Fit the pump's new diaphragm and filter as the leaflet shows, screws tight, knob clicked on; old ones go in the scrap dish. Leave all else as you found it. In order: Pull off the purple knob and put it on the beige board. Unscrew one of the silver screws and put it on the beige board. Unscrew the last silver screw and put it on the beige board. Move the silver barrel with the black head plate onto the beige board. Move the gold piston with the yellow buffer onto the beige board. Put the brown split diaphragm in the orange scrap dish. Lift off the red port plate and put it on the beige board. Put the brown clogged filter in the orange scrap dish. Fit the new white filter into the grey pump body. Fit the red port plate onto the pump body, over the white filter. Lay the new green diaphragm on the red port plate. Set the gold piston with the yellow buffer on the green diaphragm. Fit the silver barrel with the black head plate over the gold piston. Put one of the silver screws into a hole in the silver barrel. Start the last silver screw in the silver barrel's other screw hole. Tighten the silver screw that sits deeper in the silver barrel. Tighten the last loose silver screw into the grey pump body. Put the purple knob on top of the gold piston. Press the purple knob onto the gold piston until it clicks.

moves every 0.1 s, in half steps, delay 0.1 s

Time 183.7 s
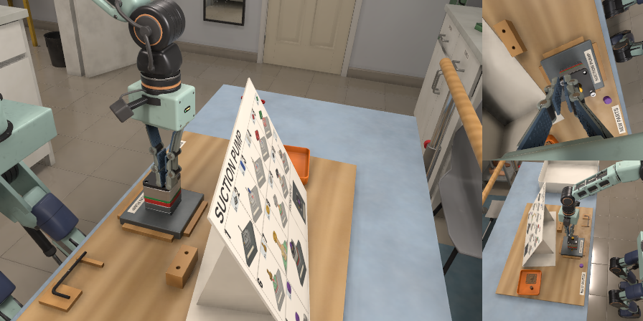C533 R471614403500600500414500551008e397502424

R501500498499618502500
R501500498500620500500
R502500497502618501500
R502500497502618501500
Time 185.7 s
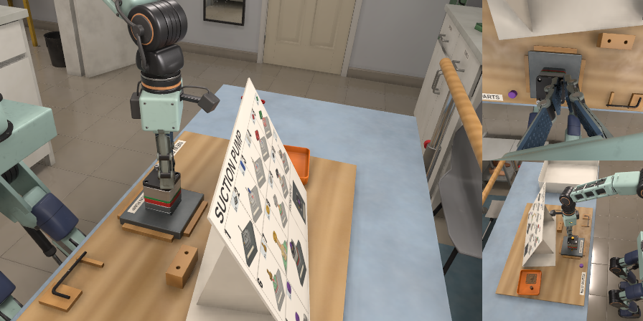C533 R472614403500600500505500400008e404503443

R498502496498480499510
R498502496498458499506
R499502497499426502500
R503502499498396499500
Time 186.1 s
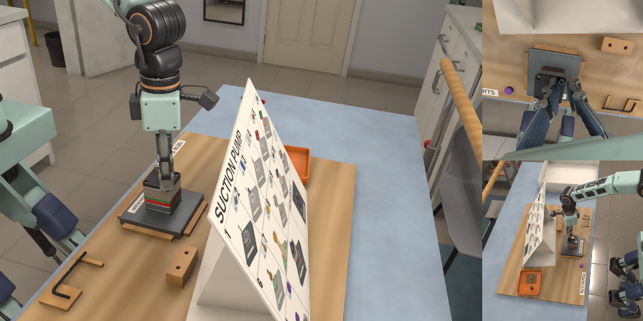C533 R471614403501600500519500402018e404503442

R500500500498382499500
R498500499498380499500
R500500500500382500500
R500500500500380500500
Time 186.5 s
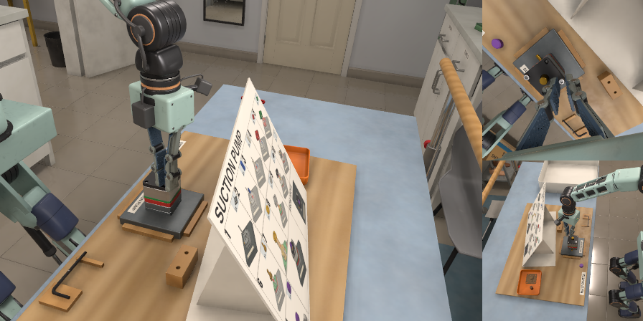C533 R471614403500600500586499448014e402502438

R500500500500380500500
R500500500500380500500
R499500502500382500500
R499500502501382498500
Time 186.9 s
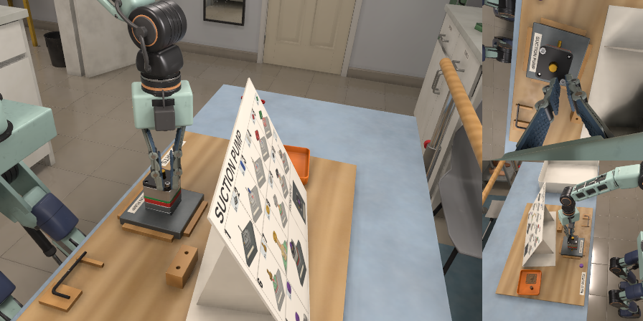C533 R471614403500600500594500535014e401502433

R500500500501380498500
R500498500498382499500
R500500500498380499500
R500500500500380500500
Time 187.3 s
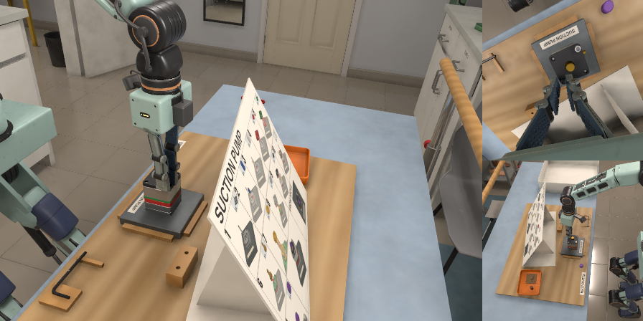C533 R471614403500600500531500595014e399501429

R500500500500382500500
R500500500498380499500
R500500500501382498500
R500500500500382500500
